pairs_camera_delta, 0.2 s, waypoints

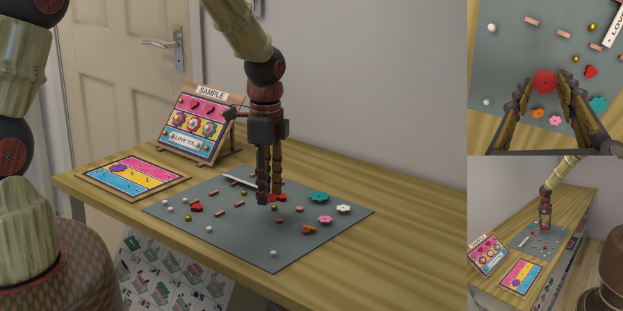R 71 75 1477, 3 92 40, 37 -38 85, 43. Base. Camera 716, -3 -92 -39

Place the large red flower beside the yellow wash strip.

position x=-83 y=-33 z=+54 rotation rx=+0.2 ry=-0.2 rz=+0.2 grip=-1 | base forward=+1 left=+0 turn_left=+0.0
